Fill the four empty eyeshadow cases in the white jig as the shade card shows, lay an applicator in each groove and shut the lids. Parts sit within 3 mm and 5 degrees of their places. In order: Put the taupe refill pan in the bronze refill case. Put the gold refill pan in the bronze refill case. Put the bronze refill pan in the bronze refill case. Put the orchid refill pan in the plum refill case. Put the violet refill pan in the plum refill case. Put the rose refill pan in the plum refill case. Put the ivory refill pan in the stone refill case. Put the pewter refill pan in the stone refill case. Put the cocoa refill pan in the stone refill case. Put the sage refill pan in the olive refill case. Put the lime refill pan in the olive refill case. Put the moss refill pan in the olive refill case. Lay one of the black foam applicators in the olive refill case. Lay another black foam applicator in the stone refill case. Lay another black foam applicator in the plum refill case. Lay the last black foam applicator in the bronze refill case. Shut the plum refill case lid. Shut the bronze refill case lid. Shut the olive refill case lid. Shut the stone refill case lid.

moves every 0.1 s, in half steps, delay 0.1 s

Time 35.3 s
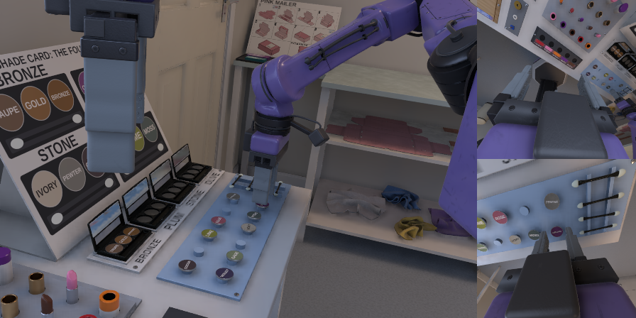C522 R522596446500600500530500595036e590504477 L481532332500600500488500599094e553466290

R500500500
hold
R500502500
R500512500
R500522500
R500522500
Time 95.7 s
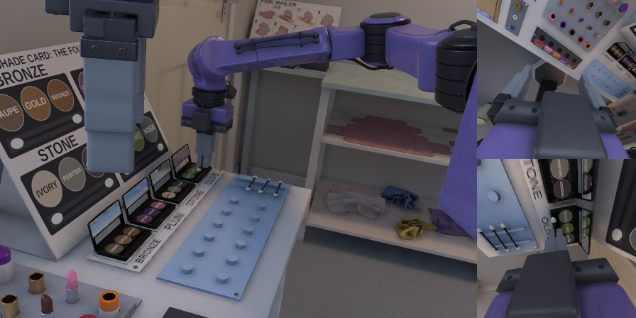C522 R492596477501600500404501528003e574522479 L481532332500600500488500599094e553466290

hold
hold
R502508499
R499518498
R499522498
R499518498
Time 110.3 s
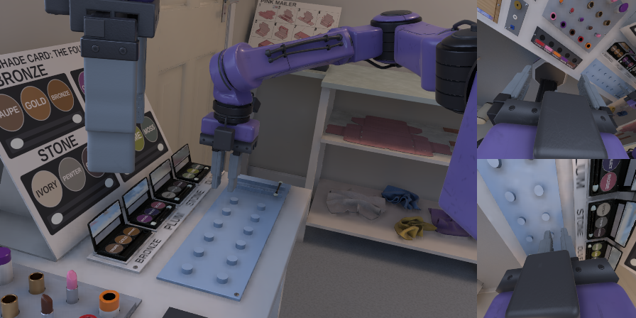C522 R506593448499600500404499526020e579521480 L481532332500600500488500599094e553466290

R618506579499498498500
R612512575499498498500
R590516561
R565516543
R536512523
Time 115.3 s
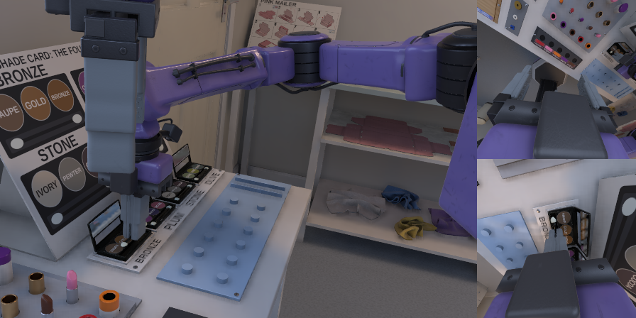C522 R470597405500600500404500528003e534533459 L481532332500600500488500599094e553466290

R500512500
hold
hold
hold
R500500500500500500510
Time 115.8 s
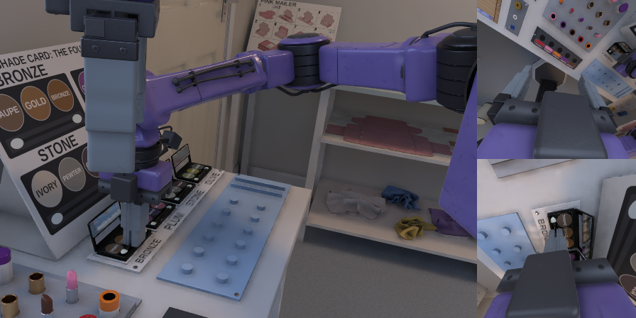C522 R470600405500600500404500528003e534534459 L481532332500600500488500599094e553466290

hold
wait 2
R500498500
R500492500500506500500
R500482500500516500500
R500466500500538500500
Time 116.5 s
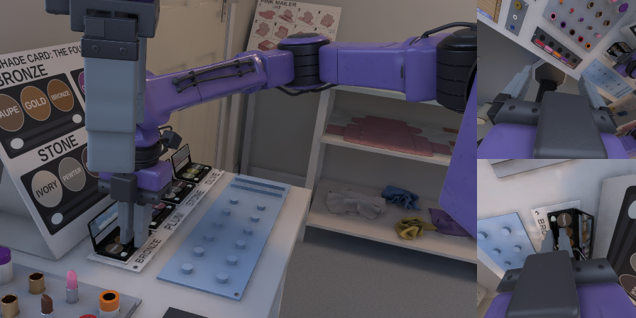C522 R470599405500600500404500528013e534533459 L481532332500600500488500599094e553466290

R501448502500558500500e502482505
R499432507500574500500e503476507
R493424514500584500540
R483434531500590500540
R472450550499594498540
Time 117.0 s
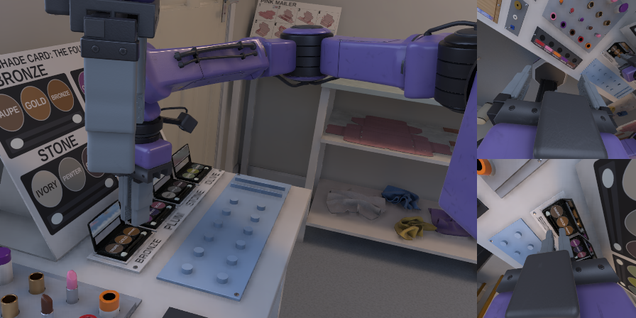C522 R470589406499600500423499563013e534529460 L481532332500600500488500599094e553466290

R461474565499596498540e504484505
R454492569500596500540e500496500
R452506560500594500512
R456512548500590500500
R464512531500586500500
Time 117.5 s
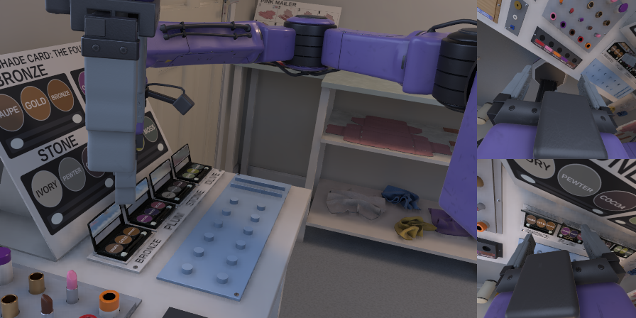C522 R463583418500600500480500598094e534526461 L481531332500600500488500599094e553466290

R473508518501576502500
R484504507501552502500
hold
R498500501
hold
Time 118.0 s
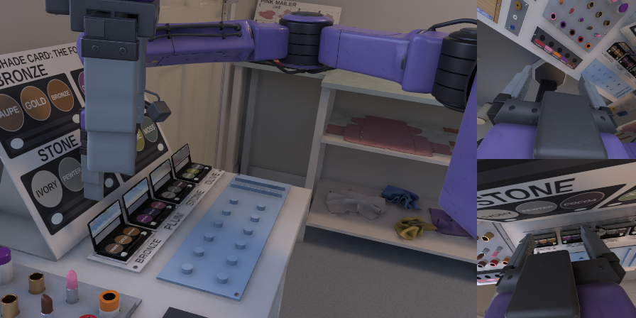C522 R457585422500600500527500596094e532524459 L481532332500600500488500599094e553466290

hold
R498516501500500500500
R496532502
R504540498e499520498
R514532496
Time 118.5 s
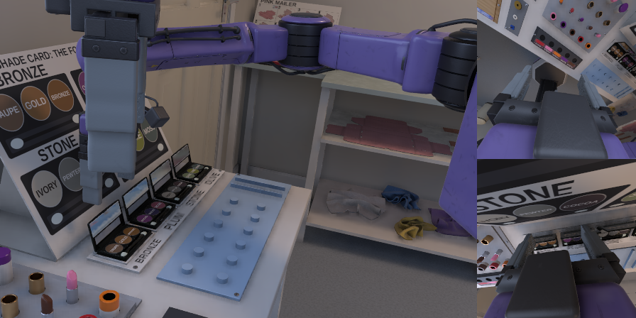C522 R457588422500600500528500596094e532525459 L481531332500600500488500599094e553466290

R523518492
R527504492
R533500490
R536502488
R539510489
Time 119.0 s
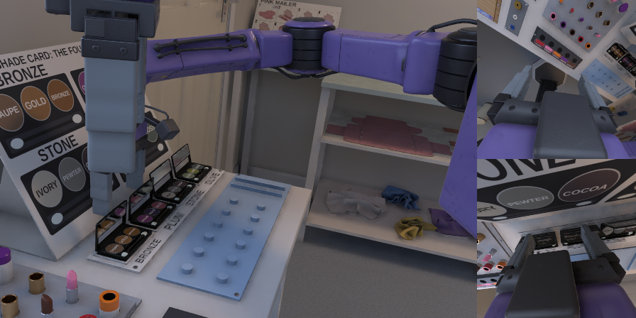C522 R462591421500600500528500596094e534527461 L481532332500600500488500599094e553466290

R539516489
R537524490
R531528491
R523530492
R515528495
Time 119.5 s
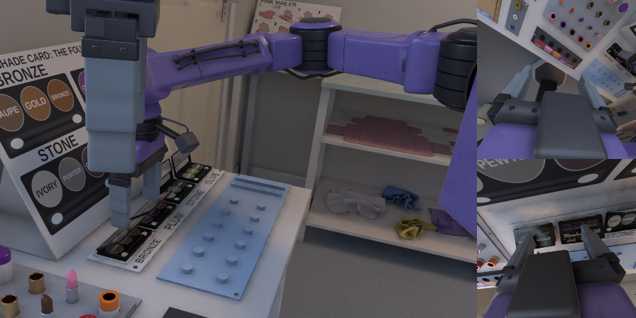C522 R469595418500600500528500596094e538527464 L481532332500600500488500599094e553466290

R510524498
R506518499
R504512498
hold
hold
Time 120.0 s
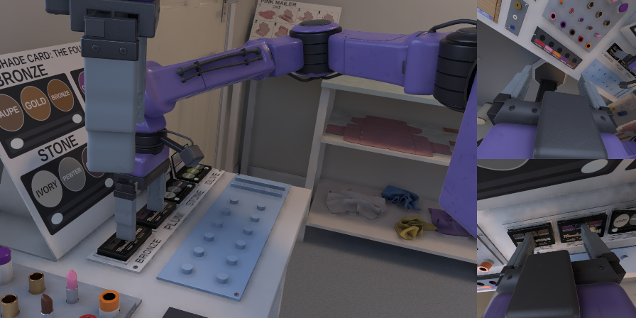C522 R471599418500600500528500596094e539528464 L481532332500600500488500599094e553466290

hold
R502484504
R503468512
R508446538e527488521
R516434565e545486533
R522436595
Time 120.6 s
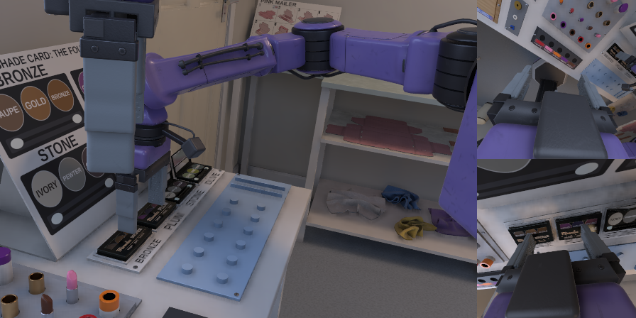C522 R471595420500600500528500596094e540527466 L481532332500600500488500599094e553466290

R524446614
R524460625
R522470630
R520478633
R513486634
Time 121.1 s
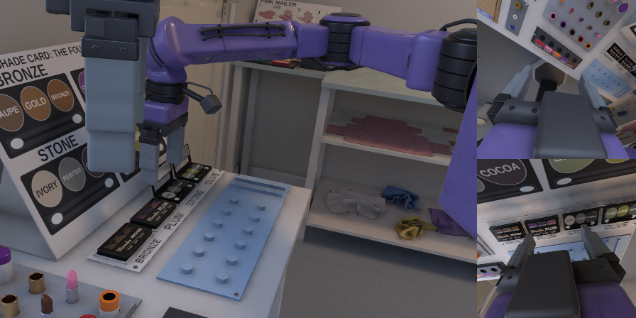C522 R476585442500600500528500596094e554524474 L481531332500600500488500599094e553466290

R497496628
R478504614
R466512583
R464514551
R473510523
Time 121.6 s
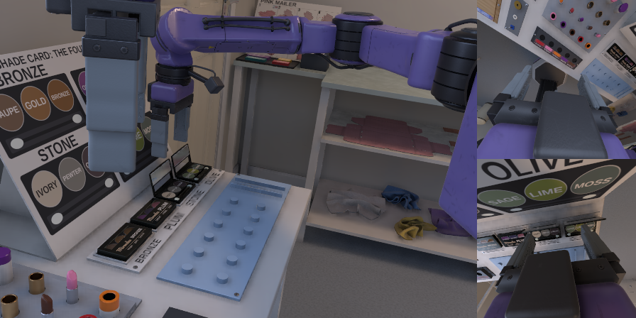C522 R475584467500600499528501596094e558523475 L481531332500600500488500599094e553466290

hold
hold
hold
hold
R496518500
R493534499
